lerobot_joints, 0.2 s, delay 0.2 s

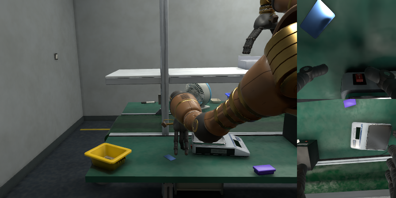R joints 110 -23 4 9 -113 -65, 665 41 486, 0 0 -100, 0 100 0, 126, tips 0 -75 145, 23 74 147, 0 74 147, -23 74 147. L joints 46 17 52 19 -102 157, 665 375 44, -4 -14 -99, 97 -25 0, 55, tips 0 37 134, 23 -102 129, 0 -36 135, -23 -100 131. Torso joints 709. Camera -340 493 495, 98 5 -21, 5 -100 -2
{"right_j1.pos": 110.3, "right_j2.pos": -23.3, "right_j3.pos": 4.4, "right_j4.pos": 8.6, "right_j5.pos": -113.0, "right_j6.pos": -64.6, "right_grip.pos": 100, "right_thumb_x.pos": 0.0, "right_thumb_y.pos": -75.3, "right_thumb_z.pos": 145.1, "right_index_x.pos": 23.0, "right_index_y.pos": 73.6, "right_index_z.pos": 146.7, "right_middle_x.pos": 0.0, "right_middle_y.pos": 73.6, "right_middle_z.pos": 146.7, "right_ring_x.pos": -23.0, "right_ring_y.pos": 73.6, "right_ring_z.pos": 146.7, "left_j1.pos": 45.6, "left_j2.pos": 16.6, "left_j3.pos": 52.1, "left_j4.pos": 19.2, "left_j5.pos": -102.1, "left_j6.pos": 156.5, "left_grip.pos": 44, "left_thumb_x.pos": 0.0, "left_thumb_y.pos": 37.3, "left_thumb_z.pos": 134.1, "left_index_x.pos": 23.0, "left_index_y.pos": -102.2, "left_index_z.pos": 129.2, "left_middle_x.pos": 0.0, "left_middle_y.pos": -35.7, "left_middle_z.pos": 135.3, "left_ring_x.pos": -23.0, "left_ring_y.pos": -100.1, "left_ring_z.pos": 131.4, "t1.pos": 708.7}

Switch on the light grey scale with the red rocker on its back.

{"right_j1.pos": 110.7, "right_j2.pos": -23.3, "right_j3.pos": 3.8, "right_j4.pos": 8.7, "right_j5.pos": -112.7, "right_j6.pos": -64.6, "right_grip.pos": 100, "right_thumb_x.pos": 0.0, "right_thumb_y.pos": -75.3, "right_thumb_z.pos": 145.1, "right_index_x.pos": 23.0, "right_index_y.pos": 73.6, "right_index_z.pos": 146.8, "right_middle_x.pos": 0.0, "right_middle_y.pos": 73.6, "right_middle_z.pos": 146.8, "right_ring_x.pos": -23.0, "right_ring_y.pos": 73.6, "right_ring_z.pos": 146.8, "left_j1.pos": 41.5, "left_j2.pos": 16.5, "left_j3.pos": 59.1, "left_j4.pos": 20.2, "left_j5.pos": -104.6, "left_j6.pos": 158.5, "left_grip.pos": 44, "left_thumb_x.pos": 0.0, "left_thumb_y.pos": 37.7, "left_thumb_z.pos": 134.0, "left_index_x.pos": 23.0, "left_index_y.pos": -102.5, "left_index_z.pos": 128.9, "left_middle_x.pos": 0.0, "left_middle_y.pos": -36.0, "left_middle_z.pos": 135.4, "left_ring_x.pos": -23.0, "left_ring_y.pos": -104.0, "left_ring_z.pos": 127.5, "t1.pos": 708.7}
